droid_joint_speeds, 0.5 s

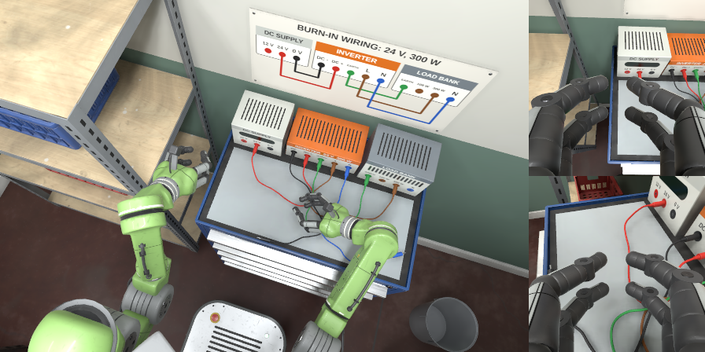R joints 15 -17 70 59 103 -125 60, 532 -101 104, 25 81 -53, 96 -26 4, 18, tips 18 -17 147, 18 17 146, -18 17 146, -18 -17 146. L joints -2 -29 93 94 51 -138 144, 506 188 315, 77 0 -64, 0 -100 0, 18, tips 18 17 146, 18 -17 146, -18 -17 146, -18 17 146. Torso joints 766. Base. Camera 210 -77 1141, 35 10 -93, 30 -95 1

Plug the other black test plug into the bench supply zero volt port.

[-0.08, 0.21, 0.17, -0.73, 0.82, -1.18, 0.19, 0.85, 0.000, 0.000, 0.000, 0.000, 0.000, 0.000, 0.000, 0.000, 0.000, 0.000, 0.000, 0.000, 0.00, -0.01, -0.02, 0.03, -0.01, 0.01, -0.01, 0.86, 0.000, 0.000, 0.000, 0.000, 0.000, 0.000, 0.000, 0.000, 0.000, 0.000, 0.000, 0.000, 0.006, 0.000, 0.000, 0.000]
